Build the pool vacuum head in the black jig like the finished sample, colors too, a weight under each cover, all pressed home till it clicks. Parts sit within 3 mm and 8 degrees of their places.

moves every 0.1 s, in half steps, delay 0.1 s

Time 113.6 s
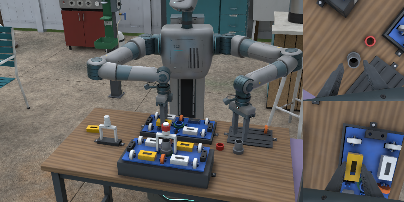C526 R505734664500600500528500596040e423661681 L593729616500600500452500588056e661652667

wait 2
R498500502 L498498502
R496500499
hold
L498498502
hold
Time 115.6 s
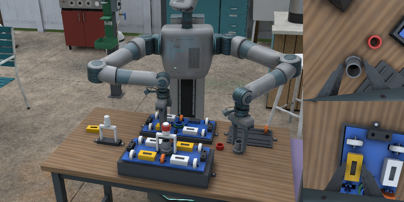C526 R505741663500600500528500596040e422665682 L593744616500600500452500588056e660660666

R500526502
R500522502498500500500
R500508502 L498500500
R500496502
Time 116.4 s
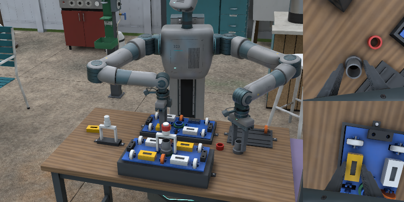C526 R505741663500600501528499596040e422665682 L593744616500600500452500588056e660660666

hold
hold
R500498502500500500500
hold
hold
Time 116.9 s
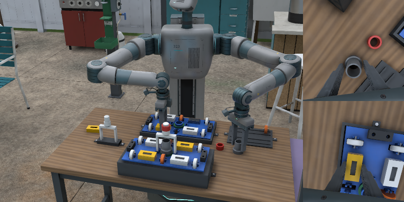C526 R505741663500600501528499596040e422665682 L593744616500600500452500588056e660660666

hold
R500498502
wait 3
R500498502500500500519 L500498502500500500460
L500498502500500500460
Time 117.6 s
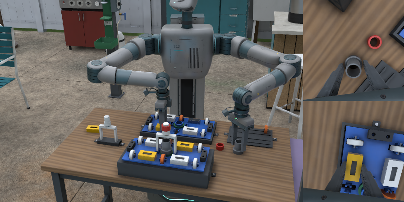C526 R505741663500600501528499596041e422665682 L593744616500600500452500588056e660660666

L500498502500500500460
L500498502500500500490
L500498502500500500490
L500498502500500500490
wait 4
R500476502498500500500 L500482502
R497450504 L497464506
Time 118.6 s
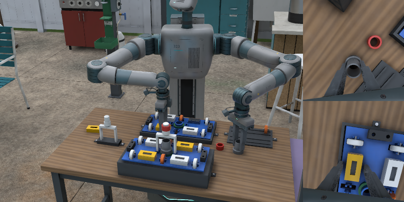C526 R505741663500600501528499596059e422664682 L593744616500600500452500588037e660660666

R483422505498498500500 L483436515
R460412509 L466420530
R424430514500496500500 L440420550
R393456517 L419430566e467462482
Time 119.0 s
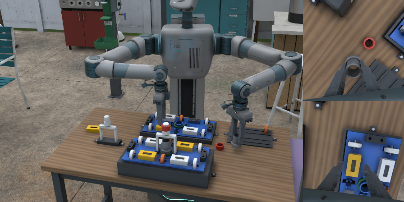C526 R499728664500600500527500596059e417657686 L588732620500600500452500588037e660655666

R372482521500496500500 L402448578e456470476
R364494522500496500500 L397462583e446472472
R363498524500496502500 L395472586
R363498524500496502500e417498611 L397480587
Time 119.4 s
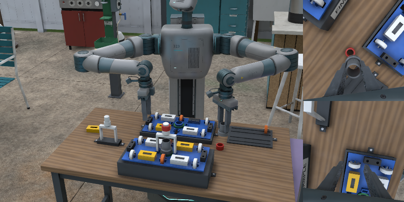C526 R478726667501600500525500597059e400656703 L572725633500600499452501588037e652650662

R365498524 L395486586
R363498524500496502500 L395488586
R363500524 L394494588
R364498522500496502500 L394494588
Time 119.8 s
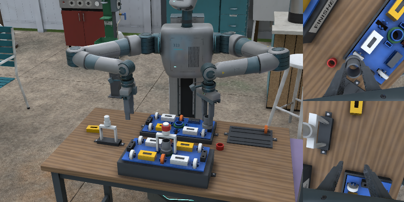C526 R455726671500600500523500597059e387656723 L554723647501600500452501588037e638648656

R366498522502496500500 L397496587
R366498522 L397500587
R366498522500496502500 L397508587e388502479
R368502522500496502500 L401516583
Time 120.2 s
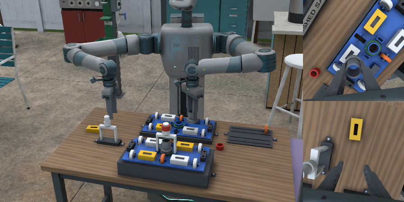C526 R432726674501600500521500598059e380657742 L537723661500600500452501588037e620648652

R376522522500496502500 L420526569
R389544520e486506565 L442532550
R422564514500496502500 L468528529
R456566508 L487516514
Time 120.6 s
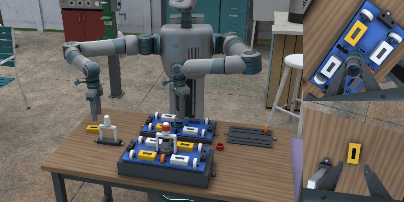C526 R413732677501600500519500598059e378659754 L525728671501600500452500588037e607650650

R483548505
hold
hold
hold
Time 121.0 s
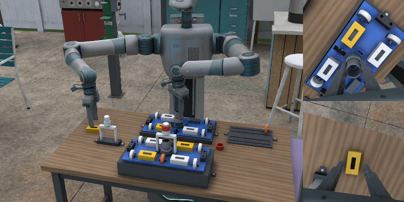C526 R410738678500600500518500598059e378660756 L524729671500600500452500588037e606651650

hold
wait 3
R506496501 L504500501
L506500501
hold
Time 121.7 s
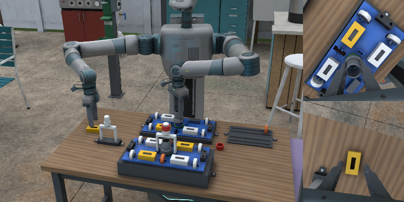C526 R411738678500600500518500598059e378660755 L524729671500600500452500588037e606651650

hold
hold
hold
R502510500 L502504502
R500522500 L504512503
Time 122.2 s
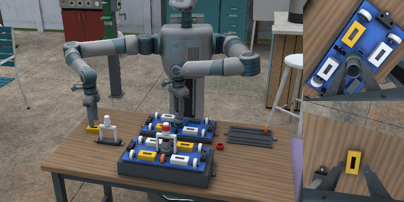C526 R411738677500600500518500598059e378660755 L525729671500600500452500588037e606651650

R500536500 L504518503
R500544500 L504520503
R502540502 L504522503
R502532502 L502524502
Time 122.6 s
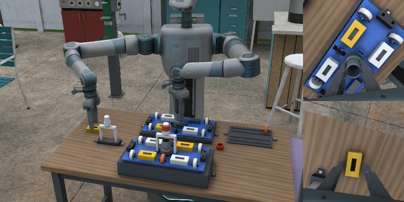C526 R411745677500600500518500598059e378662754 L525732671500600500452500588037e606653650

L502526502
L502526502
L502532502
L502540502
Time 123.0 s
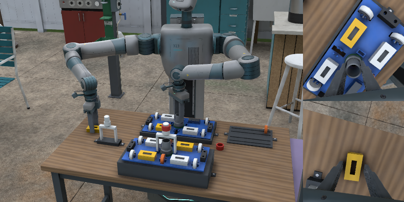C526 R411748677500600500518500598059e378662754 L525735671500600500452500588037e607655650

L502540502
L502536502
L502514502
L502498502
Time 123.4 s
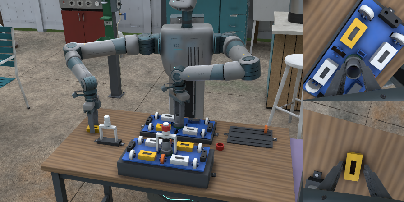C526 R411748677500600500518500598059e378662754 L525736671499600500452499588037e607656650

L502494502
hold
hold
hold
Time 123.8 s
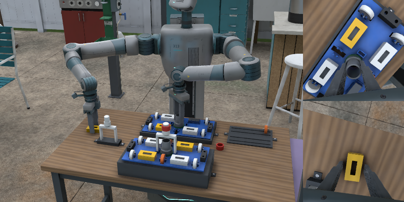C526 R411748677500600500518500598059e378662754 L525736671499600501452499588037e607656650

R502498502
hold
hold
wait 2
R502498502
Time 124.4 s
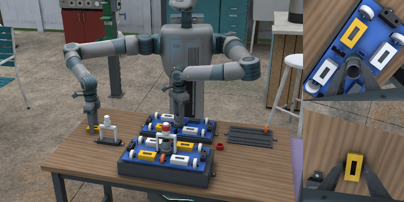C526 R411748677500600500518500598059e378662754 L525736671499600501452499588037e607656650

hold
hold
L502498502500500500500
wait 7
R502498502500500500460 L502498502500500500515
R502498502500500500460
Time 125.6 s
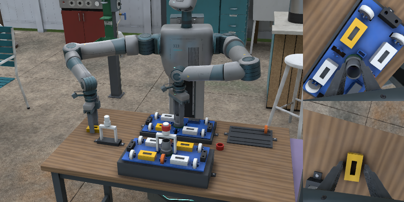C526 R411748677500600500518500598059e378662754 L525736671499600501452499588037e607656650

R502498502500500500460
R502498502500500500460
hold
hold
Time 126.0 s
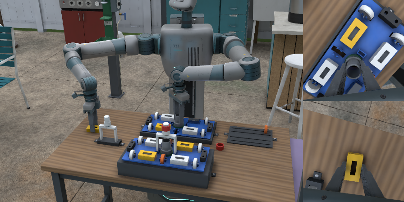C526 R411748677500600500518500598040e378662754 L525736671499600501452499588048e607656650

hold
hold
R502482500 L504468501498500500500
R504464501 L504436501
R518432501 L504410501
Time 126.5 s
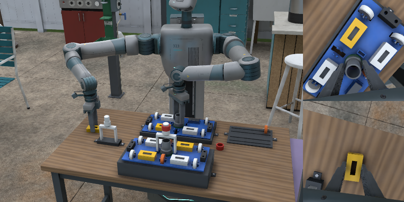C526 R411747677500600500518500598040e378662754 L525734671500600501452499588052e607653650

R536410503500502500500 L506406501
R567402502 L520404500500494500500
R593408503 L542406495500488500500
R615424503500502500500 L577428490500482500500
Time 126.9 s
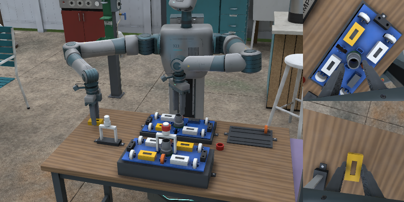C526 R417733677500600500519500598040e378660752 L526718671500600500451500587052e610643651

R628438503500504500500e516484422 L608456485500478500500e608470520
R633450504e525482411 L629482483500478498500
R637460505 L635492482500476500500
R639468505500502500500 L637498483500476498500
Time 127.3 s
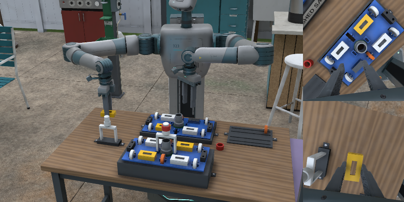C526 R438723677500600500521501598040e381657739 L543711668499600500441500580052e630640655

R640472503500502500500 L637498485500476500500
R639476505500504498500 L637498485500478498500
R642480504e564486375 L639498483500478498500
R642482504500504498500e572482375 L639500483500478498500
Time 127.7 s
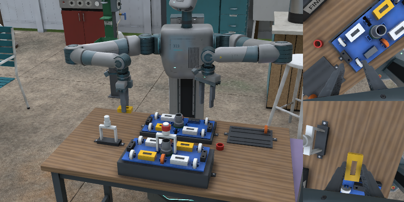C526 R463719678499600500522501597040e389655719 L569711664499600500429500571052e654642664

R642484504e589480370 L637500483500476500500
R641488506e594484375 L637500483500476500500
R642488504500502500500e604486377 L637498483500476500500
R641492506e613486383 L637498483500478498500
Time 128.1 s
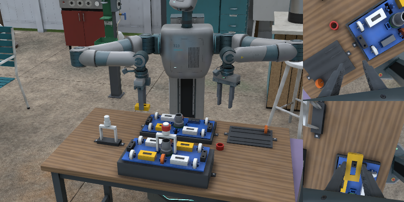C526 R484717678499600500524500597040e405652698 L589711661499600500421499562052e675645679

R642492504500504498500e622488390 L637498483500478498500
R641494506e628490400 L635500482500478498500
R640494503500504498500e635490409 L635502482500476498500
R639496505 L631516484498476498500
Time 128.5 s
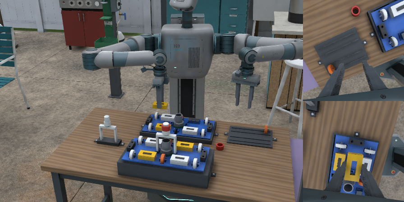C526 R507716679499600500525500597040e426649680 L611711658499600500414499551052e690648696

R640498503 L625534484498476498500
R639502505498502498500 L606564487498476498500
R637506505498504498500 L583588491500478498500
R623520504 L552592495500478500500
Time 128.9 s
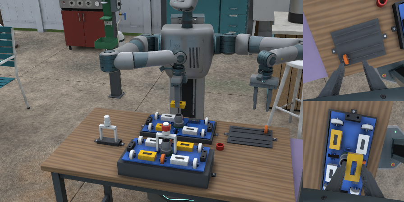C526 R531716679499600500527500596040e450649668 L632718655499600500408499539052e699654709

R601536504 L527582499498482500500e507522516
R564554504500502500500 L508552499498488500500e502512502
R530568502 L500524502e498504498
R508578501 L498506502e497502495
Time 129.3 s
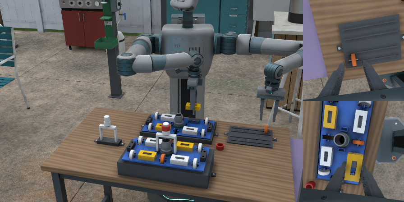C526 R547722679499600500528500596040e464654664 L637731654499600500405499530052e700656711

R500576502 Le498500498
R499554504
R499528504
hold
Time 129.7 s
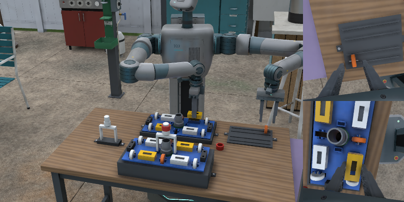C526 R548734679499600500529500596040e465661664 L637731654500600500404500529052e700656711

hold
hold
R498498502
hold
hold
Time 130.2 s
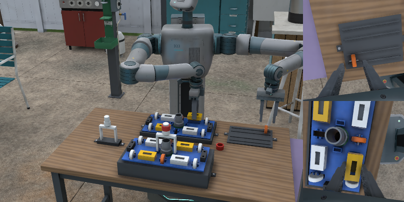C526 R548734679499600500529500596040e465661664 L637731654500600500404500529052e700656711

R496498501 L493496503
hold
hold
hold
R497498504
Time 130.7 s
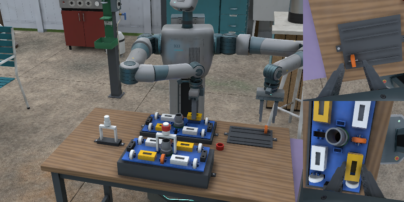C526 R547734679499600500528500596040e464661664 L636731655500600500404500529052e700656711

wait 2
R498512500508500501500 L500510502500498500480
R496526499514500503500 L502522502
R496532499514500503500 L502532502
R498526500 L500534502
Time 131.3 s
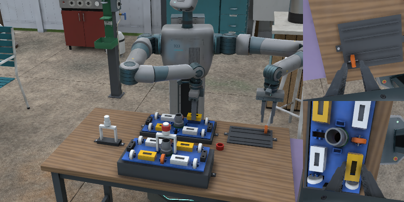C526 R547737679498600505528496596040e464664664 L636733655499600500404499529032e700657711

R497512504 L500532502
R494506509 L497524504
R494504509494500499500 L497516504
R497506508488500498500e498494500
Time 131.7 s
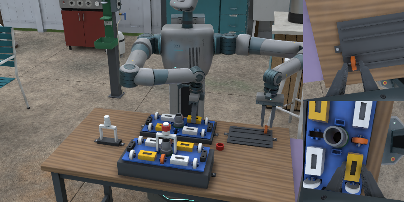C526 R547739679498600507529494596040e463666665 L636739655499600500404499528032e700659710

R497510504488500498500
R500516502490500498500
R500522502
R500530502
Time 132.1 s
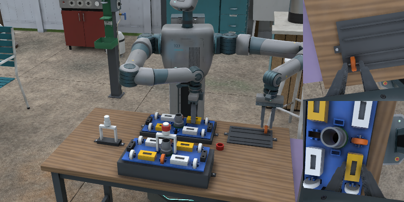C526 R547740679500600500529500596040e464665664 L636739655499600500404500529032e700659710

hold
R498526502
R498514502 L500498500
R497500504
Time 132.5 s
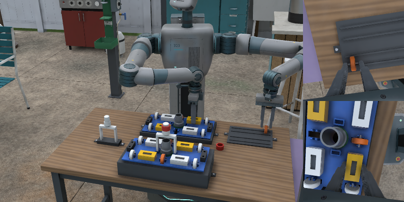C526 R547741679500600500529500596040e463665665 L636740655499600500404500529032e700659710

R497498504
hold
hold
hold
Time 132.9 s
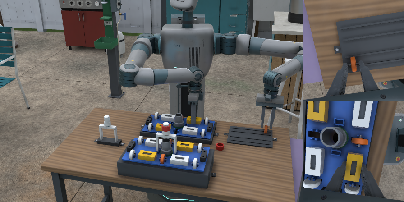C526 R547741679500600500529500596040e463665664 L637740655499600500404499529032e700659710

hold
hold
R500498502500500500515 L498498502500500500468
hold
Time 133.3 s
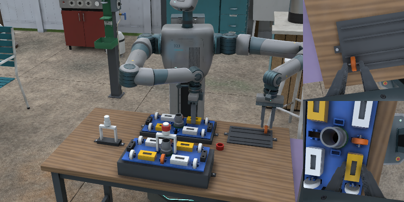C526 R547741679500600501529500596055e463665665 L637739655499600500404499529020e700659710

hold
hold
R498498502
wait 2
R498478502 L500482502
R498454502 L498464502
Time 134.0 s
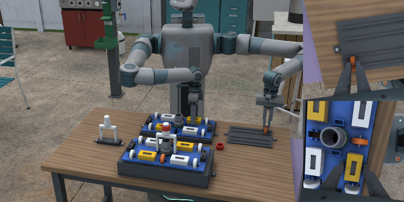C526 R547740679500600501529500596055e463664665 L636739655499600500404499529013e700659710

R494420501498512500500 L486432499
R488396500498526500500 L468410496
R470380495500538500500 L433414490
R452376487500544500500 L400432482e447470411
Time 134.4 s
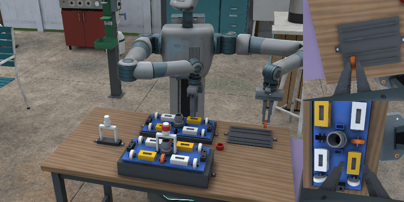C526 R545725679500600500539500592055e461655665 L632727654499600500404499528013e698655708

R424390480502544500500 L374462479500500498500e431474390
R403408472500546500500 L364480479e421478386
R384436468500546500500 L359492482e411488386
R374458465500546500500 L358498486e404492391
